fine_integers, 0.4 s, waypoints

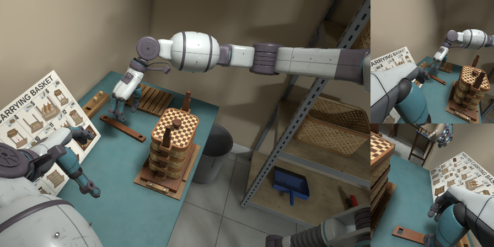R 810 -205 116, -1 1 -100, 39 92 0, 41, tips 21 27 153, 34 88 155, 9 88 155. L 742 133 256, -47 -35 -81, -61 80 0, 119, tips 21 26 145, 30 -142 146, 5 -143 148. Base. Camera 487 456 795, 10 -71 -69, -95 -28 15
80995,-20520,11567,-6215,-30686,-54,4051,2083,2726,15293,3357,8839,15478,932,8795,15451,74182,13322,25551,8128,-24035,2593,11900,2140,2593,14493,2989,-14169,14635,549,-14263,14754,0,0,0

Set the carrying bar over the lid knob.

83676,-21514,5764,-3499,-31171,37,4057,2072,2747,15291,3374,8852,15485,927,8855,15427,74216,13369,25554,8124,-24022,2609,11900,2198,2557,14503,2991,-14190,14595,597,-14176,14771,-12,7,2
